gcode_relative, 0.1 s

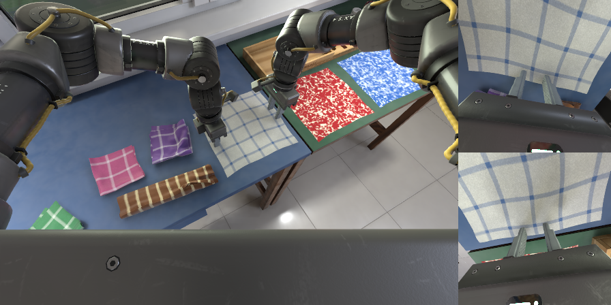R 599 -155 800, -1 3 -100, 88 47 0, 34. L 491 48 800, 2 -3 -100, -88 -47 0, 34. Base. Head 0 62. Camera 115 -1 1409, 47 0 -88, 0 -100 0

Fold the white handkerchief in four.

T1 G91 G1 X0.1 Y-0.4 Z-1.3
T2 G91 G1 X-0.3 Y-0.2 Z-1.7
